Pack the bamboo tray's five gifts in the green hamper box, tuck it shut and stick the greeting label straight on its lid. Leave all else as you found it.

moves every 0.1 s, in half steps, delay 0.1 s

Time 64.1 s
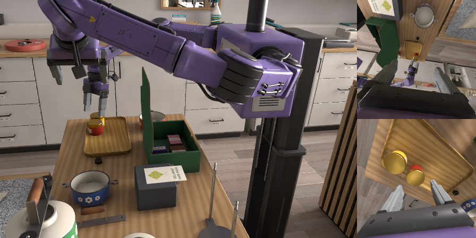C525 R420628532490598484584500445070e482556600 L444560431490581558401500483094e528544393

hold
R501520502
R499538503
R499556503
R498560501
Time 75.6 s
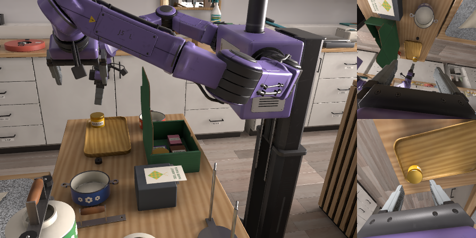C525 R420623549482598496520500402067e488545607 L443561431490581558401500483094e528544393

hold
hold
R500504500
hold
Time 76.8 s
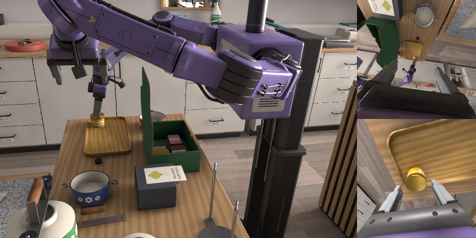C525 R418635550481598496520500402076e485550605 L444560431490581558401500483094e528544394

R500534500
hold
hold
hold
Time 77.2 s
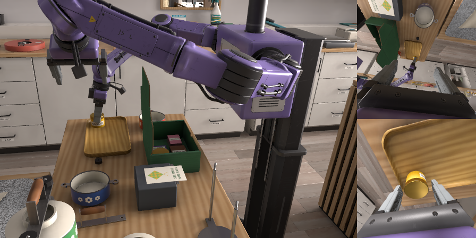C525 R418642550481598496520500402076e484553604 L444560431490581558401500483094e528544394

hold
R503500501500500500497
R501500502500500500497
R500500500500500500497
R500500500
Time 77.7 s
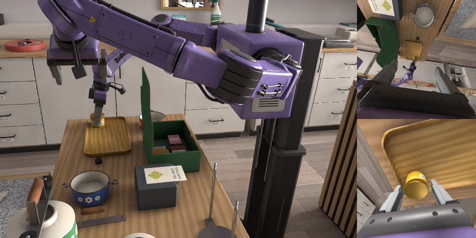C525 R418642550481598496520500402073e485553604 L444560431490581558401500483094e528544394

R500500500500500500497
hold
R500498500500500500497
hold
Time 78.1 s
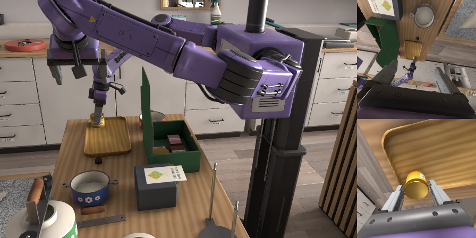C525 R418642550481598496520500402067e485553604 L444560431490581558401500483094e528544394

R500498500500500500497
hold
R500500500500500500497
hold
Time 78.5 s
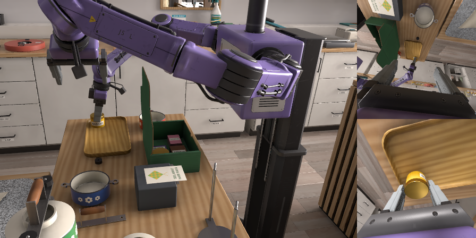C525 R418642550481598496520500402061e485553604 L444560431490581558401500483094e528544394

R500500500500500500497
hold
R500498500500500500497
R500482500500500500497
R503462501500500500497
R508434503500500500497
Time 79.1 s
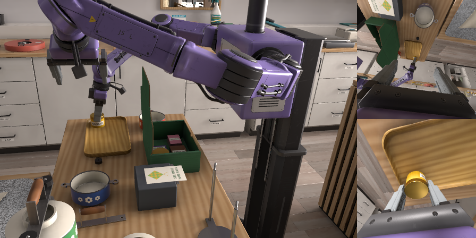C525 R418641550481598496520500402057e485553604 L444560431490581558401500483094e528544394

R520410506500500500497e522460530
R540388511500500500497e536452547
R561374514500500500497
R582366516500500500497
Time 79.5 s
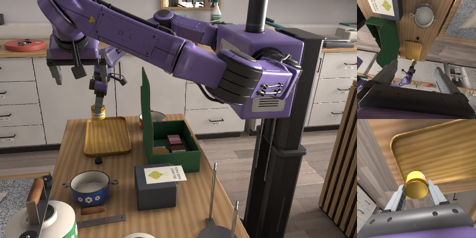C525 R420632550481598496520500402057e487548608 L443560431490581558401500483094e528544394

R597364516500500500497
R611368510500500500497e570454563
R620374504499500498497
R627384496501500497497
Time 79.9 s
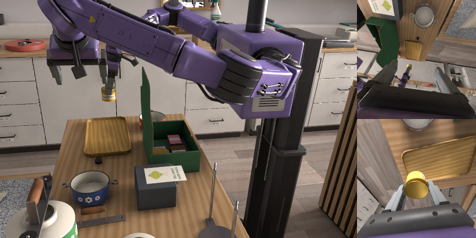C525 R431612553481598496520500402057e497539618 L443560431490581558401500483094e528544393

R633392489501500497497
R641404477
R647416466e549466522
R650436449e533462505
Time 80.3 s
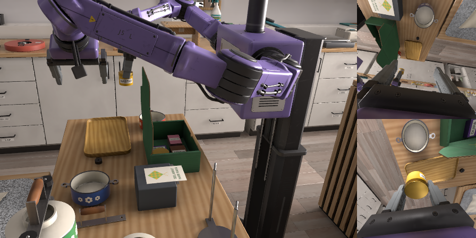C525 R452593552481598496520500402057e507533625 L443560431490581558401500483094e528544394

R649458432
R638490412
R622522395
R597556383e446438399
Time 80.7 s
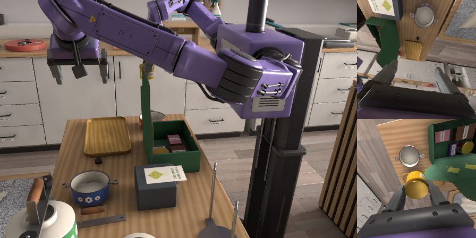C525 R474584543481598496520500402057e511526624 L444560431490581558401500483094e528544394

R569582375e427452375
R539604376e415474358
R513614381497498499500e413496353
R493614396e421518367
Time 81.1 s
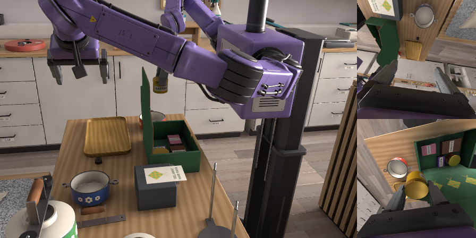C525 R486592527481598497519501402057e502517607 L444560431490581558401500483094e528544393

R482606414e432532386
R479588437496498502497e450534417
R481566458e464530444
R489542476498500501497
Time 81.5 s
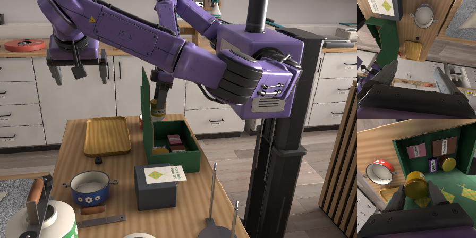C525 R485611511482598497520501402057e491520588 L443560431490581558401500483094e528544393

R494524487
hold
hold
hold
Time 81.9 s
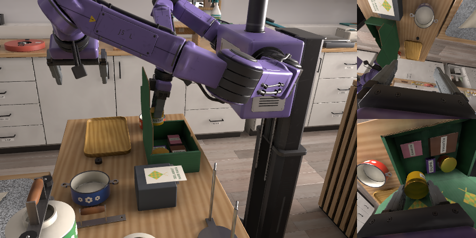C525 R483616508481598496520500402057e488523584 L443560431490581558401500483094e528544393

hold
R500516500500500500497
R500536500500500500497
R501560502e482530484
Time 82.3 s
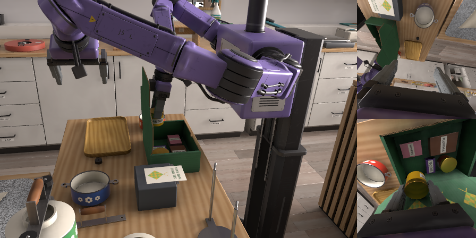C525 R483617507481598496520500402057e488523583 L444560431490581558401500483094e528544393

R500574500e476540480
R501582502
R500584500498500501497
R501580502500500500497
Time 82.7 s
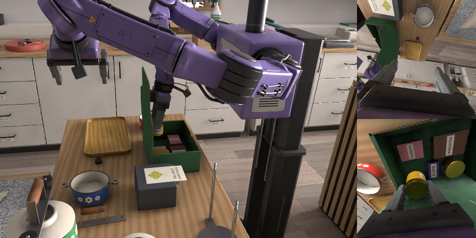C525 R483628507481598497520500402057e485528580 L443560431490581558401500483094e528544393

R500574500
R502560499e483538481
R500548500
R502530499
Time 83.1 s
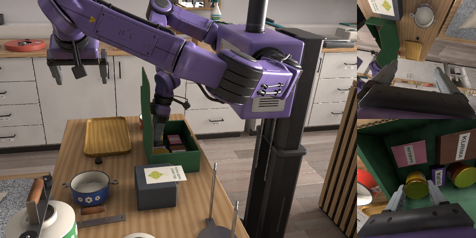C525 R483639507481598497520500402057e482534576 L444560431490581558401500483094e528544393

R501516502
hold
hold
hold
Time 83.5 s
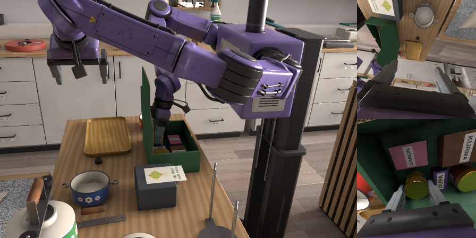C525 R483642507481598496520500402057e481537575 L444560431490581558401500483094e528544393

hold
R500500500
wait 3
R500500500500500500497
R500500500500500500497
R500500500500500500497
R500500500500500500497
R500500500500500500509
hold
hold
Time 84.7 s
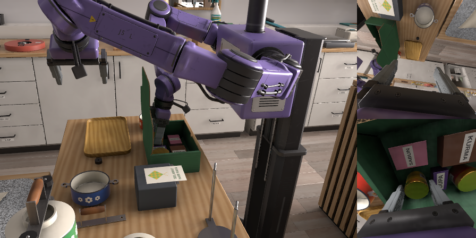C525 R483642507481598497520500402065e481537575 L444560431490581558401500483094e528544393

R500488500
R501468502
R502440504499496498500
R505416506499492498500e522456540
R509406511500482496500e525456552
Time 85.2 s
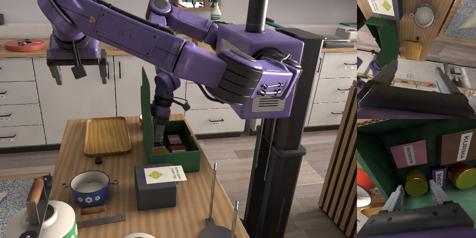C525 R483640507481598496520500402066e482534576 L443560431490581558401500483094e528544393

R516410517503470492500e523466562
R521420523504460489500e522478565
R523432527506456489500e519488564
R520444526504458489500
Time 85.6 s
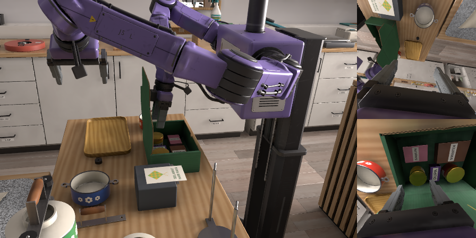C525 R485625510485599495532500405066e485528585 L444560431490581558401500483094e528544393

R518456521505466491500
R513470514504476494500
hold
hold
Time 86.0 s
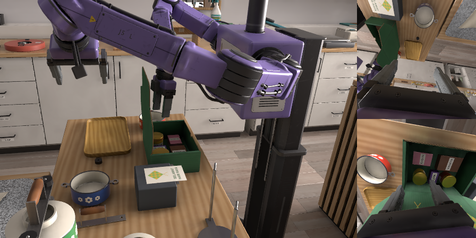C525 R487617513490599494549500413066e488527592 L444560431490581558401500483094e528544394

hold
hold
hold
B496500500
B486500500
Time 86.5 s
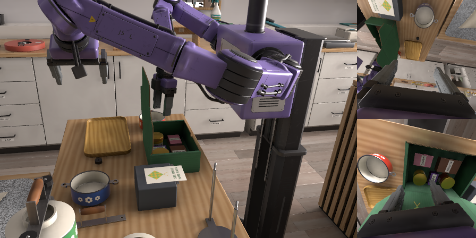C525 R488616513492600495553500415066e488527593 L444560431490581558401500483094e528544394

B472500500
B458500500
B446500500
B438500499
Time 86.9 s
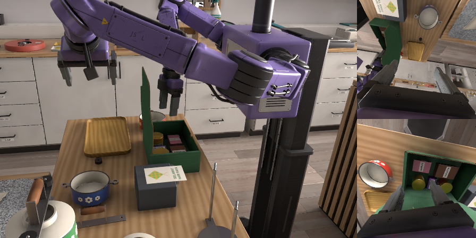C525 R496617515492600495552500415066e498527594 L452561432491581558401501483094e537544395

B433500499
B433500499
B435500500
B442500500
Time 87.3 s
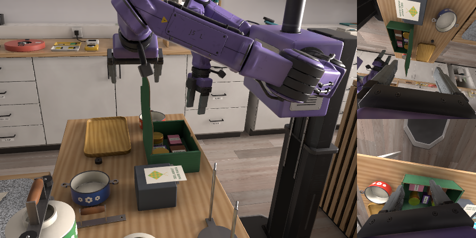C525 R523616519492600495552500415066e523527599 L478560437490581558401500484094e562544399

B451500500
B463500499
B476500499
hold
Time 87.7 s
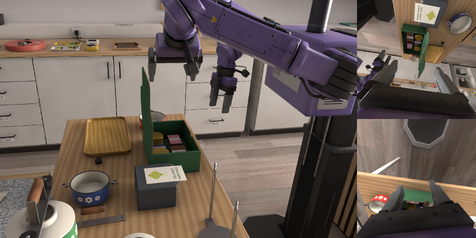C525 R544616523491599495552500415066e543527602 L499560441490581558401500484094e582544403

hold
hold
hold
R503498501
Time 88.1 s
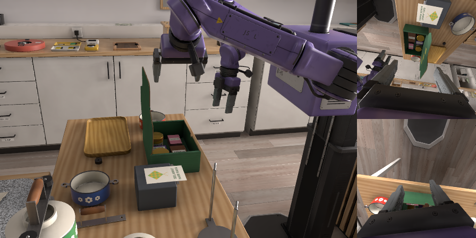C525 R545616523492600495552500415066e546527602 L500561441491581558401500484094e585544403

hold
hold
hold
hold
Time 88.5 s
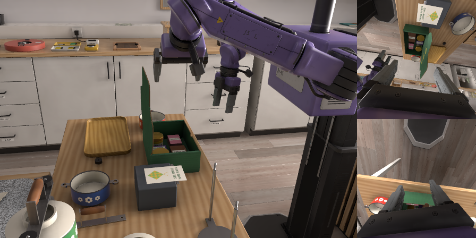C525 R546616523491600495552500415066e546527602 L501560441490581558401500484094e585544403

Re492520508
Re483548516
Re476574524
Re474590529
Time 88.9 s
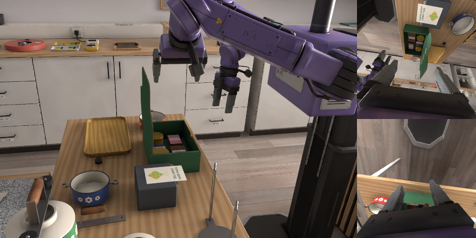C525 R546616523492600495552500415066e545529603 L501560441490581558401500484094e585544403

Re476596526
Re480598524
Re484600518
Re489590514
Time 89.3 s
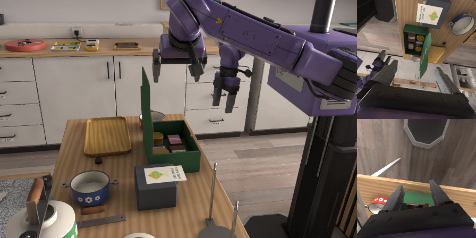C525 R545616523492600495552500415066e541543607 L500560441491581558401500484094e585544403

hold
hold
hold
hold
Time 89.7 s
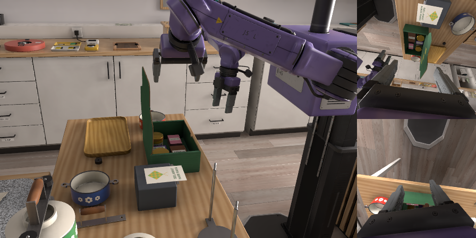C525 R545616523492600495552500415066e540554609 L500560441490581558401500484094e585544403

hold
hold
R480492504498492501497 L495510498500500500460
R457480506498480501497 L489520496500500500460
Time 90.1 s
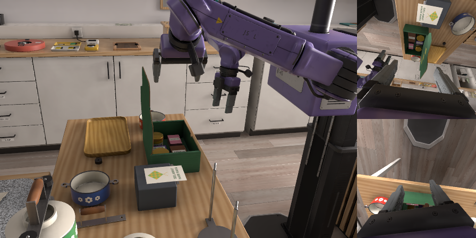C525 R546616523492600495552500415066e540554609 L501560441490581558401500484093e585544403

R422466511496466502497e513510534 L486532493500498500460
R394454517495452502500e515514535 L482540493500498500476
R371444520492442501497e515522533 L477550488
R357438524490436502500e512520527 L473558488500498500500
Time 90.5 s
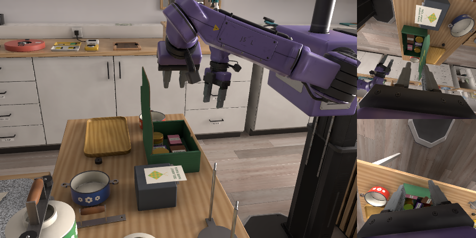C525 R537612524492599492563499423060e541555613 L499564440490581558401500483030e584546403

R349434525491432504497e506516513 L469566485499496498500
R345434525491430504500e498510496 L468572486
R345432525491430504497e489508481 L467576484
R345432525491430504500e481506462 L466576487500496500500
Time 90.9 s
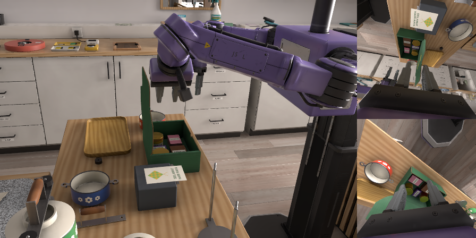C525 R512601529496599484588497453051e543558616 L494575438490581558402501482030e582549404

R345430525491430504497e476500447 L468574492e481524511
R347434526491430504500e473494429 L472574497e479530512
R349436525491430504497e470486408 L477568503500498500500
R353438524491432504500e471476386 L480560509
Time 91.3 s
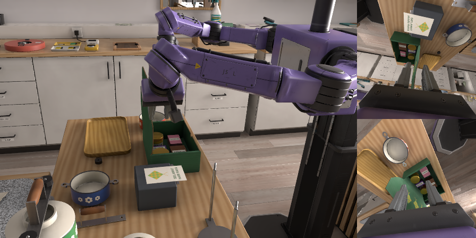C525 R488591533501598479599496488045e540558609 L489586437489581558402501480030e578553406

R372470513491440504497e476484377 L484552514
R398506502494450505500 L489542516
R438538493495466504497 L494534516
R466550489 L496526515
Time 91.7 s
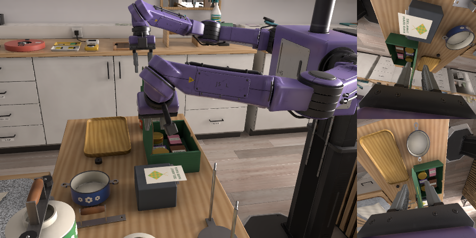C525 R469586535507597475598497519039e535555591 L487594439489581558402501480030e576557408

R489540490499492503497 L497518512
R497526493501496502500
R499512498501498502497 L500504504
L500502500500498500500
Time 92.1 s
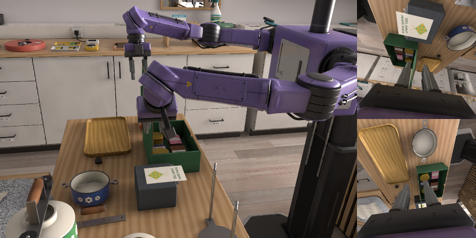C525 R466592534508596475597498525033e535557585 L486597441489581558402501480030e576558408

R502502499501500502497
hold
R500500500
hold
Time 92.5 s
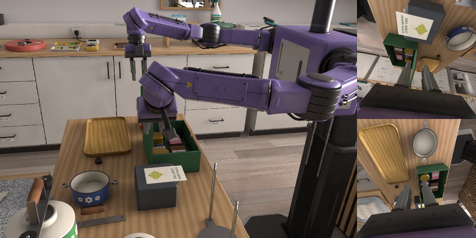C525 R466593533507597475597499525030e535558585 L486598440489581558402501479030e576558408

hold
hold
R506518493500504500500 L500516511
R510536489500506500500 L498532521
R512558484 L495548533
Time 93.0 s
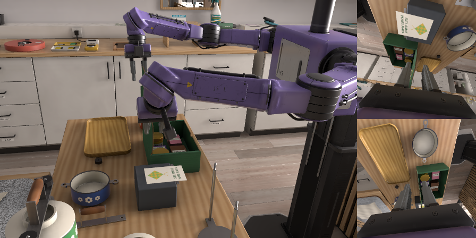C525 R466594533507597475597499524030e535558585 L486598441489581558402501479030e576558408

R510566483500504500500 L493554538
R505566482 L493554538
R504558485e502536499 L493550534
R504540489e502526499 L495534524
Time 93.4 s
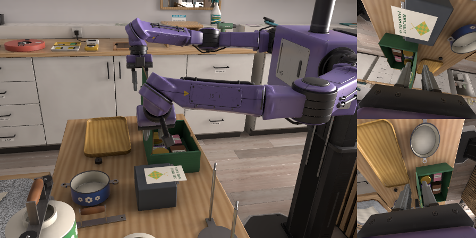C525 R467603530507597475598499522030e535562588 L485606446489581558402501479030e575561409

hold
L501506506
hold
hold
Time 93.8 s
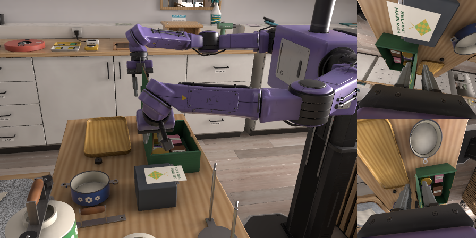C525 R468607529507597475598499522030e535565587 L485610449489581558402501479030e574563410

R500500500
R500500500500500500496 L500500500500500500496
hold
R500500500500500500496 L500500500500500500496
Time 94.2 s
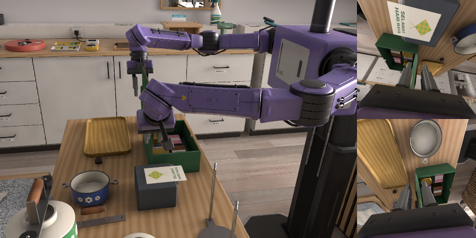C525 R468607529506597475598499522028e535565587 L485610449489581558402501479027e575563409

R500500500500500500496
R500500500500500500496 L500498500500500500496
R500500500500500500496
R500500500500500500496 L500498500500500500496
